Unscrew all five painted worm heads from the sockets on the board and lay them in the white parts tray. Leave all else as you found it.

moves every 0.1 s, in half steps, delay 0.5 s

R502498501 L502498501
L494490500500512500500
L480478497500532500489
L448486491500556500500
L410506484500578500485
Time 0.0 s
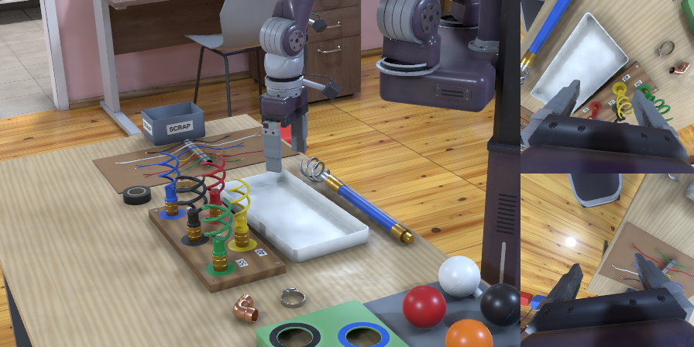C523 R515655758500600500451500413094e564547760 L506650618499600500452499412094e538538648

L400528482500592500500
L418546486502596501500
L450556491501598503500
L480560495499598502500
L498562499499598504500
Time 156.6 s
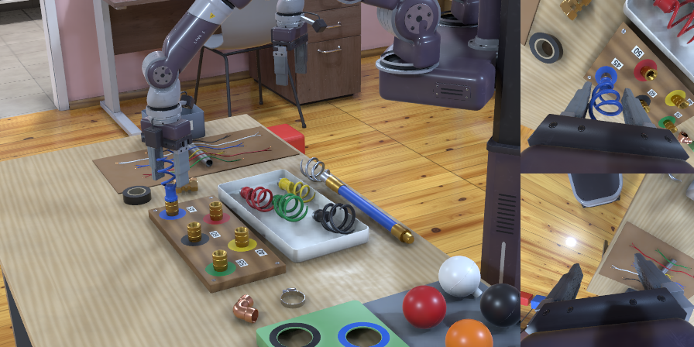C523 R515655758500600500451500413094e563546760 L447672650499600500579500439056e501571663

L502496501500622500500
L502498501500622500500
L502498501500622500500
L504498501500622500500
L504496501500624500500
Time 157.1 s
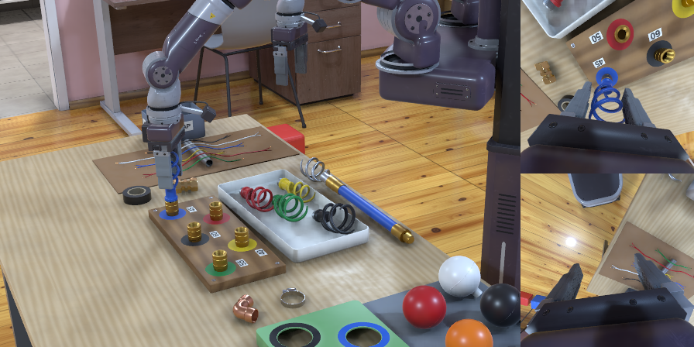C523 R515655758500600500451500413094e563546760 L447672650499600500468500405056e501571663

L502496501500622500500
L502496501502622501500
L502498501502624501500
L502498501500614500482
L504498501500568500500
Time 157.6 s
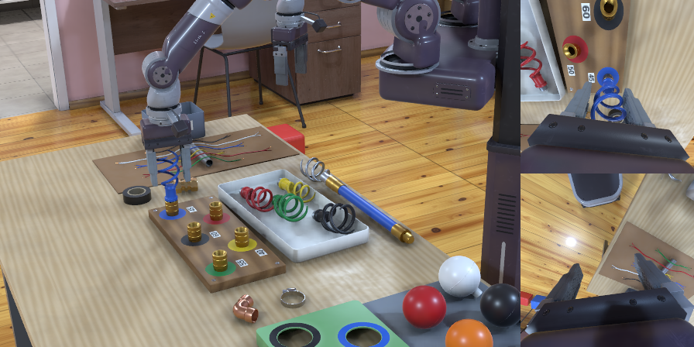C523 R515655758500600500451500413094e563546760 L447672650500600500401500486056e501571663

L504496501500514500500
L505496498499450502500
L505496498499402502500
L505496498500380500492
L507496498500374500500
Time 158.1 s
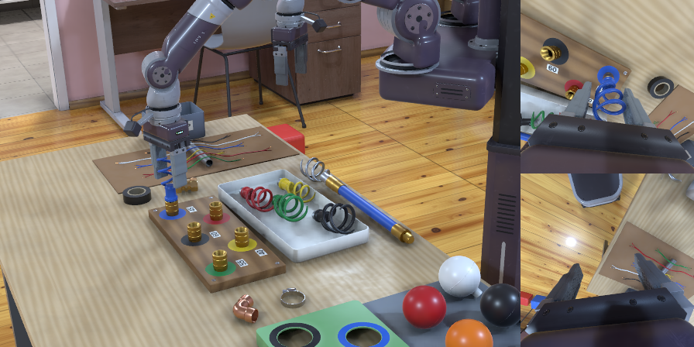C523 R515655758500600500451500413094e563546760 L447672650500600500443500582054e501572663

L507496498500376500500
L508496496500374500500
L508496496500374500500
L508496496500374500500
L510496497501374498500
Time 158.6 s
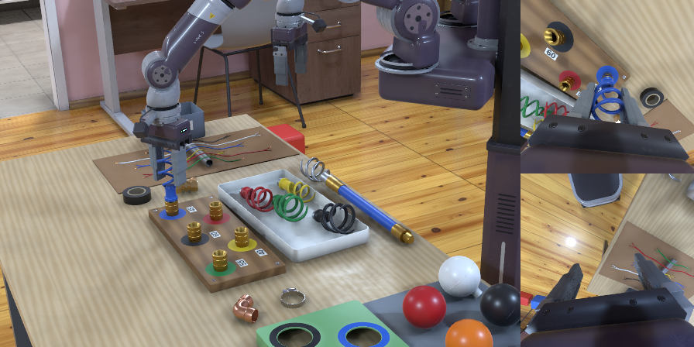C523 R515655758500600500451500413094e563546760 L447672651499600500412499548044e501571663

L510496497501376498500
L509496499501374498500
L507496498500374500500
L507496498500376500500
L507496498500376500500
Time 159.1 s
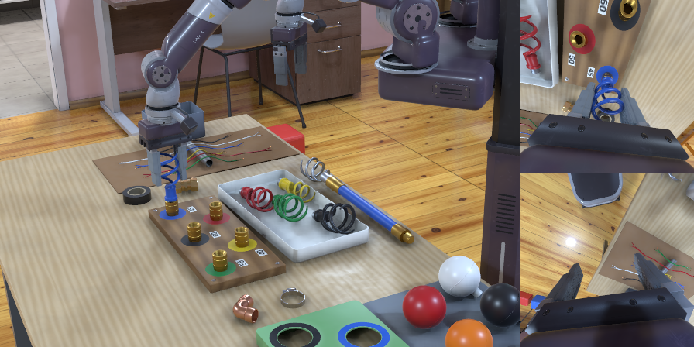C523 R515655758501600500451500413094e563546760 L447671651499600500418499442044e501571663

L507496498500376500500
L507496498500376500500
L507496498500376500500
L507496498500374500500
L508494496500374500500
